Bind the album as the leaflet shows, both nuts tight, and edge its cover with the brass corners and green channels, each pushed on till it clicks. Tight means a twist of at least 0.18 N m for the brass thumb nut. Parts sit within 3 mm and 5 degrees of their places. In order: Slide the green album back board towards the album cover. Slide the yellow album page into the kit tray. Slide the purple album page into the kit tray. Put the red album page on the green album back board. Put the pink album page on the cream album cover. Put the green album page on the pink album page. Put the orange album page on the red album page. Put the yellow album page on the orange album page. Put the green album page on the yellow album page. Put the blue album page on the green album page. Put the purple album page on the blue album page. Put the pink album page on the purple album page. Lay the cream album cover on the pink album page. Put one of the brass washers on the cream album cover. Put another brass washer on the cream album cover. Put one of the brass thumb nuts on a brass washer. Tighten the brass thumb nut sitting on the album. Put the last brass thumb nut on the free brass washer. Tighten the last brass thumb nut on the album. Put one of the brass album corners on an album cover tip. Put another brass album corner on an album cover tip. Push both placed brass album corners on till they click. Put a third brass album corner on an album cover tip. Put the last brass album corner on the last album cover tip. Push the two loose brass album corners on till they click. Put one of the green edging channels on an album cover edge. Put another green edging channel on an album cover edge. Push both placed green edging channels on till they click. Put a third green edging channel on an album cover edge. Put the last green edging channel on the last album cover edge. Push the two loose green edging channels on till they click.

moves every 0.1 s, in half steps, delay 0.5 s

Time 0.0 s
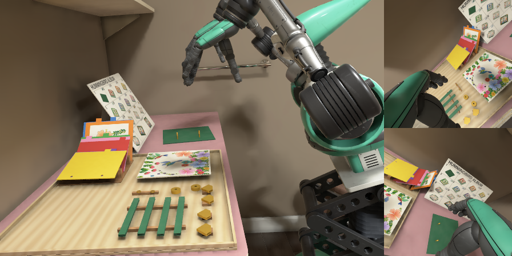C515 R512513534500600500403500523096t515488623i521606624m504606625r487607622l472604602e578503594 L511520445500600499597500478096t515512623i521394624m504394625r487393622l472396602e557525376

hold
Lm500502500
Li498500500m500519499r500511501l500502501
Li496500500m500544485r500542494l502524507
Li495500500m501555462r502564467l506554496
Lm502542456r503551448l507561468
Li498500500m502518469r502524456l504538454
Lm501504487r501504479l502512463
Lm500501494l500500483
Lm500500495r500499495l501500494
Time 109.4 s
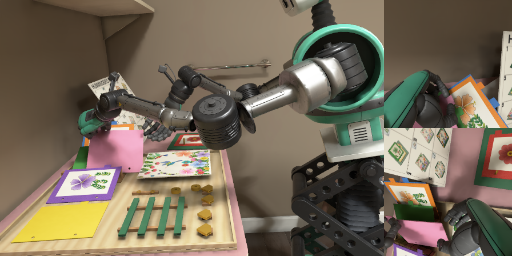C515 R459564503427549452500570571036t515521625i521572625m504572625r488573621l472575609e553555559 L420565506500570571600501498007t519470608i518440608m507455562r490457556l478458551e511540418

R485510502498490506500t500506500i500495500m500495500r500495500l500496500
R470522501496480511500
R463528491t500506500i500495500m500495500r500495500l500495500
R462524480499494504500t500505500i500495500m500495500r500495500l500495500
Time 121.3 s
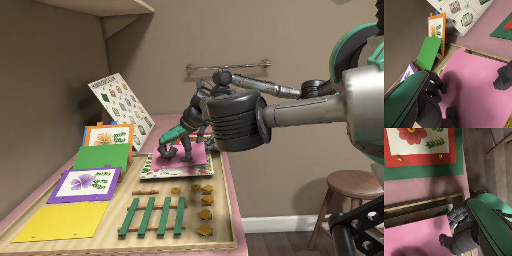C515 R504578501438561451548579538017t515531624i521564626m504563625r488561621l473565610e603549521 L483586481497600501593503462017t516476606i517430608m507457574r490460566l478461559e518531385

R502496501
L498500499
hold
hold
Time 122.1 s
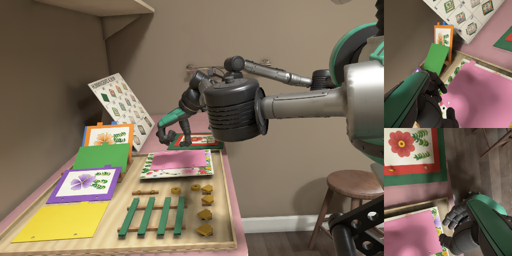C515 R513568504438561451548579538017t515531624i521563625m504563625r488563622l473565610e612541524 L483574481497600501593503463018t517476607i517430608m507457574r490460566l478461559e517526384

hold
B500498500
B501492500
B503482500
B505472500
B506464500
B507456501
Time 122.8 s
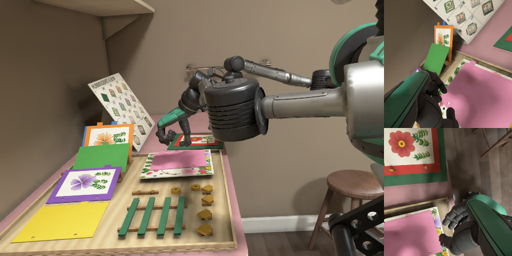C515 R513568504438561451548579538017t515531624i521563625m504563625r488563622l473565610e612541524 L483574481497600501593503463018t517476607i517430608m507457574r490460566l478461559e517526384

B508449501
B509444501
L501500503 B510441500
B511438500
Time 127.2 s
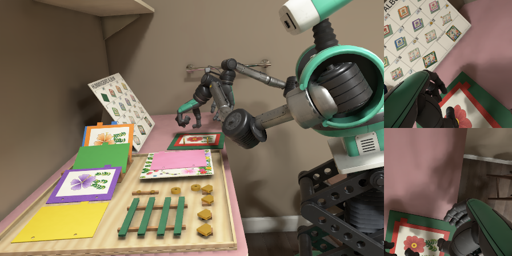C515 R519573585455560433522580556035t515522624i521572625m504573625r488573622l473575610e613557611 L493584568497600501593504463016t517475607i517431608m506457574r490460566l478461559e534561476

R483486482507464511500 L435426440509490497500e473460460
R481488481507464511500 L432438437509488497500e480474462
R481486481507464511500 L427448433509486497500e482482463
R481486479508464509500 L422464427511486497500e483490459
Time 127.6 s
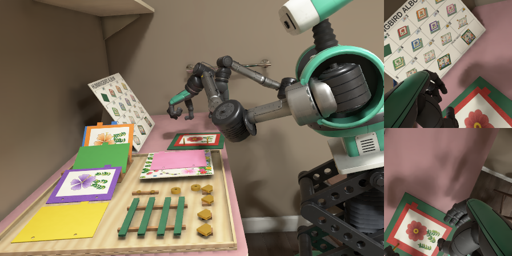C515 R515570581468560427504578562035t515522624i521572625m504573625r488573622l473575610e607558610 L485571560498600505595504468016t517475607i517431608m506457574r490460566l478461559e526554470

R483486480508464509500 L419478424511486497500
R481486479507464511500 L417496424511486497500
R483488480507464511500 L419512424511486497500
R483488480509464511500e476482497 L420524427511486497500
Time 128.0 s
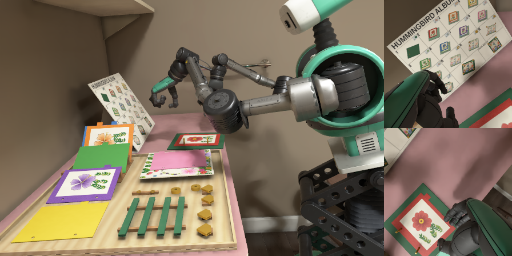C515 R512566576486563423478573564035t515522624i521572625m504573625r488573622l473575610e600556609 L468556546500599513597503478016t517475607i517431608m506457574r490460566l478461559e518543459

R482486478509464511500e477474499 L420530427511486497500
R483486480510466509500e474482496 L422536427511486497500
R483490480510466509500 L424540428511486497500
R484492478510464509500 L427540431511488499500
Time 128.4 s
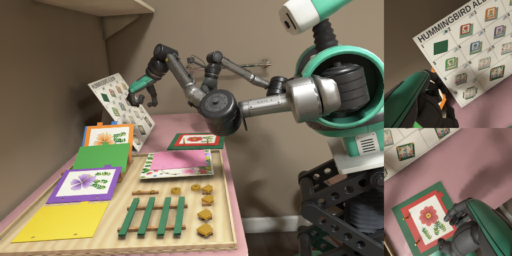C515 R509564573501566425458568560035t515522624i521572625m504573625r488573622l473575610e595555608 L453554532501598520599502487016t517475607i517431608m506457574r490460566l478461559e516543452

R484490478509464511500 L430534436511488499500
R484492478510466509500 L455522456
R484490478510466509500 L485508483502496501500
R486492479510464509500 L498500499
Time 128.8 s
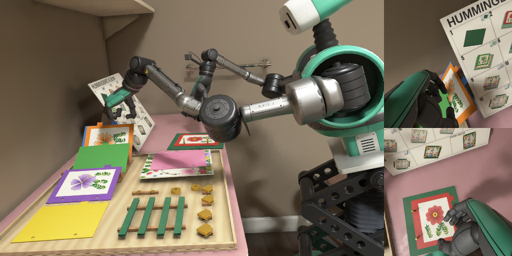C515 R505562568517573434436559549035t515522624i521572625m504573625r488573622l473575610e587552606 L433562515502596529600499498016t517475607i517431608m506457574r490460566l478461559e515546444

R486492479511464512500
R484492478511466512500
R484490478512466510500
R486492479510464509500
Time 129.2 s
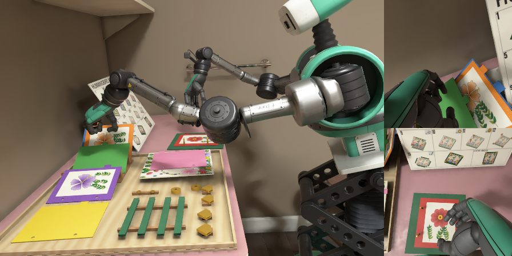C515 R502560564528579445421551534035t515522624i521572625m504573625r488573622l473575610e581550603 L423568506501594534600498503016t517475607i517431608m506457574r490460566l478461559e515546442

R486494477512464510500
R486496477512466510500
R486494477512466510500
R488496479514466509500
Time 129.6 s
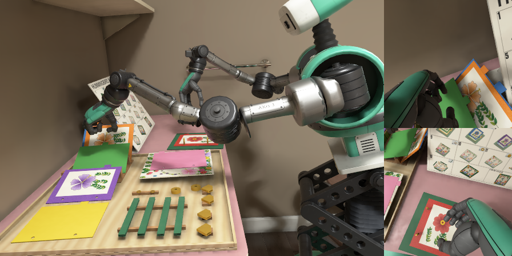C515 R499559560534585461411543516035t515522624i521572625m504573625r488573622l473575610e575549600 L423568506500594534600498504016t517475607i517431608m506457574r490460566l478461559e515546443

R488496479514466509500
R488498477514466509500
R488496477513466511500
R488496477513464511500
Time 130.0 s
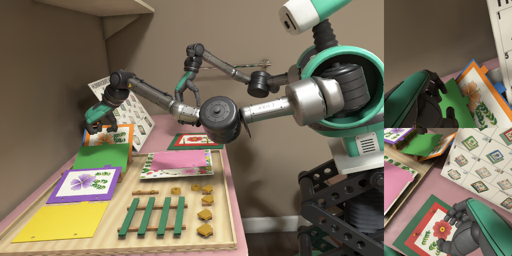C515 R496558556536590475407537498035t515522624i521572625m504573625r488573622l473575610e571547597 L423568506500594534600498504016t517475607i517431608m506457574r490460566l478461559e515546443

R490496480512464508500
R488496479512466508500e487484488
R488498477514466509500
R490498478514466509500
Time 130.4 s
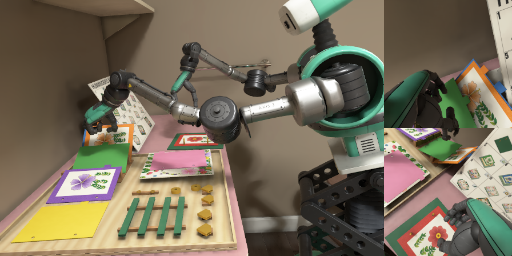C515 R493557552534594494408532477035t515522624i521572625m504573625r488573622l473575610e567545593 L423568506500594534600498504016t517475607i517431608m506457574r490460566l478461559e515546443

R490500478514466509500
R490500480516466509500
R490500480517466507500
R490502480517466507500
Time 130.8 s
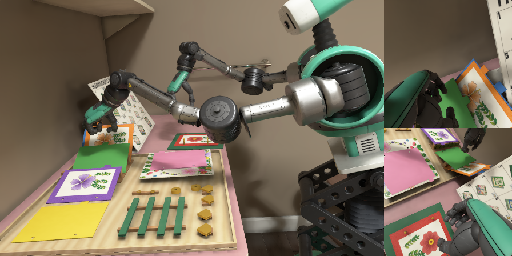C515 R490557548527596512415529457035t515522624i521572625m504573625r488573622l473575610e563543590 L423568506500594534600498504016t517475607i517431608m506457574r490460566l478461559e515545443

R490502478517466507500
R491500481517466507500
R491500481517466507500
R491502481517466507500
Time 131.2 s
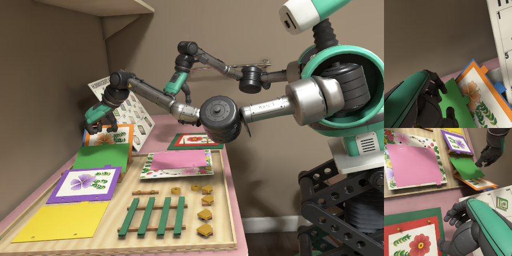C515 R487557544516594529426531440035t515522624i521572625m504573625r488573622l473575610e560540587 L423568506500594534600498504016t517475607i517431608m506457574r490460566l478461559e515545443

R491504481518468508500
R491502481517468507500
R491502481517466507500
R491502482519466506500
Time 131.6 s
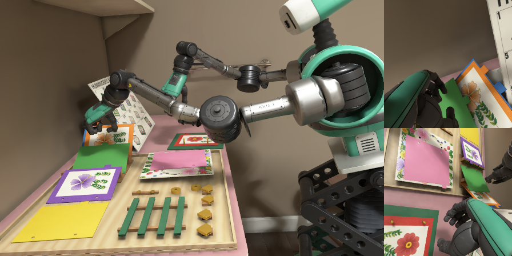C515 R484557541502590543441536427035t515522624i521572625m504573625r488573622l473575610e558539584 L423568506500594534600498504016t517475607i517431608m506457574r490460566l478461559e515545443

R491504481519468506500
R491504481519468506500
R491504482522468505500
R491502482522468505500
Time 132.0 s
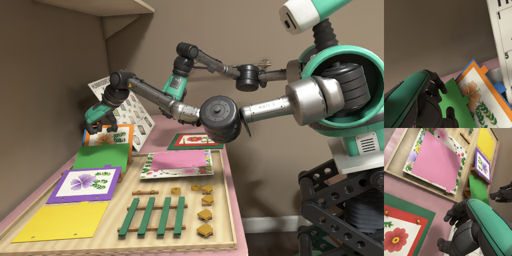C515 R481558536483583554460544419035t515522624i521572625m504573625r488573622l473575610e555537581 L423568506500594534600498504016t517475607i517431608m506457574r490460566l478461559e515545443

R491504482520470504500
R495502488513480504500
R499500496506492502500
hold
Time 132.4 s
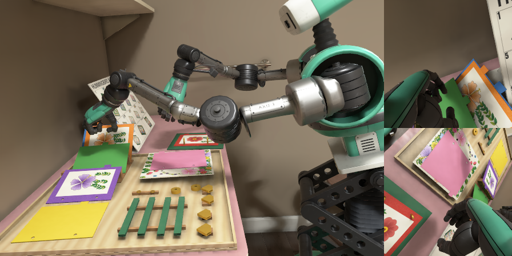C515 R479558533466573560478556420035t515522624i521572625m504573625r488573622l473575610e554536578 L423568506500594534600498504016t517475607i517431608m506457574r490460566l478461559e515545443

hold
hold
hold
hold
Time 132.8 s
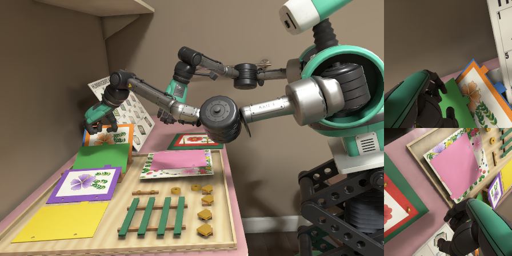C515 R477559530455565561488563424035t515522624i521572625m504573625r488573622l473575610e553535576 L423568506500594534600498504016t517475607i517431608m506457574r490460566l478461559e515545443

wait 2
R496502492508486500500e498490499 L502496501
R493504487518472503500 L502494501501500503500
R491504482522468505500
R491504482522468505500
R490504484522468505500
R492504485522468505500
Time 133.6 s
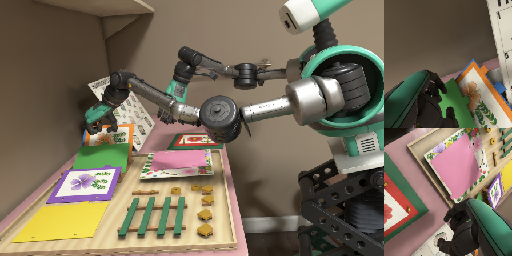C515 R477559530453564561491565424035t515522624i521572625m504573625r488573622l473575610e553535576 L424568506500594534600498504016t517475607i517431608m506457574r490460566l478461559e515545443

R492504485523470505500
R490504484524470503500
R490504484525472501500
R490504484525472501500
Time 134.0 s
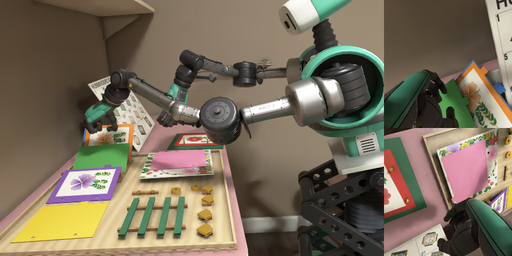C515 R474559526439554558504575434035t515522624i521572625m504573625r488573622l473575610e552533575 L423567506499594534600499504016t517475607i517431608m506457574r490460566l478461559e515546442

R490504486527472502500
R490504486527472502500
R492504485527472502500
R492504487525472501500
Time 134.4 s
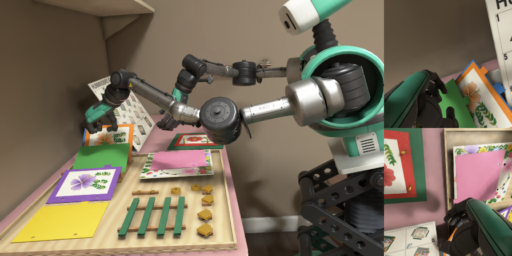C515 R471560523424541550516587453035t515522624i521572625m504573625r488573622l473575610e551532573 L424567506499594534600499504016t517475607i517431608m506457574r490460566l478461559e515546442

R490502486525472501500
R490502486527472502500
R490504486527472502500
R490504486527472502500
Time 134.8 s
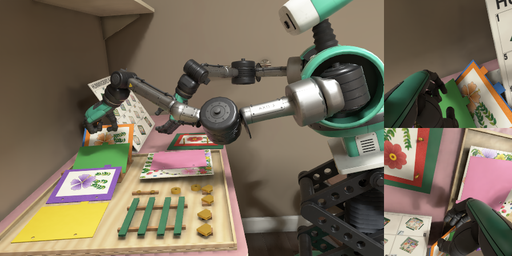C515 R468561519414531540522594475035t515522624i521572625m504573625r488573622l473575610e550530570 L424567506499594534600499504016t517475607i517431608m506457574r490460566l478461559e515546442

R490502486527474502500
R490502486529474501500
R489502488530476499500
R488500486530478499500
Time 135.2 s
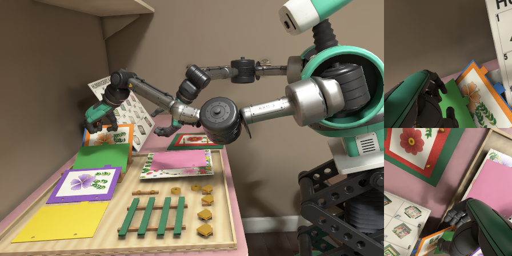C515 R466561516407524529524597496035t515522624i521572625m504573625r488573622l473575610e549529569 L424567506499594534600499504016t517475607i517431608m506457574r490460566l478461559e515546442

R488500486532478499500e497478482
R487500488532478499500e497478482
R490500486532478499500e498488487
R490500486530478499500e497494489
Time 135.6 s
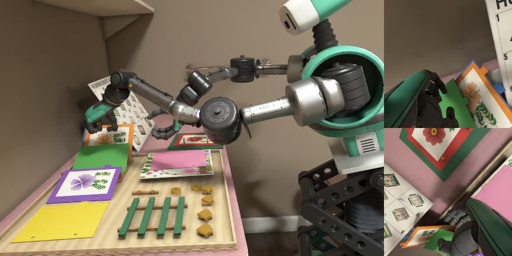C515 R463562512403518513521595524035t515522624i521572625m504573625r488573622l473575610e548527567 L424567506499594534600499504016t517475607i517431608m506457574r490460566l478461559e515546442

R488500486530478499500e498488487
R487500488532478499500
R490498486532476499500
R490498486529478501500
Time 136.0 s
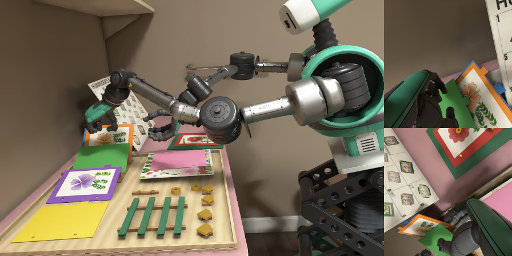C515 R460562509401517501515586549035t515522624i521572625m504573625r488573622l473575610e547523563 L424567506499594534600499504016t517475607i517431608m506457574r490460566l478461559e515546442

R491500489525482500500
R492500491519486500500
hold
R500498500502498501500
